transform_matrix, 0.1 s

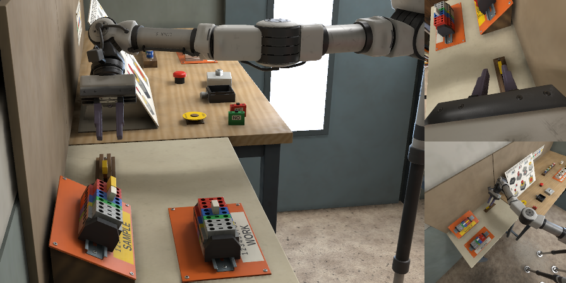R 919 171 87, -3 69 -72, 100 3 -1, 28. Base. Camera 811 1336 539, -8 -92 -38, -100 8 1
matrix: -0.017 0.999 -0.029 0.919 0.722 0.032 0.692 0.171 0.692 -0.009 -0.722 0.087; gripper: 0.028
base: 0.000 0.000 0.000

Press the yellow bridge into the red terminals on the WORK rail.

matrix: -0.061 0.996 -0.059 0.930 0.726 0.085 0.682 0.174 0.685 -0.002 -0.729 0.065
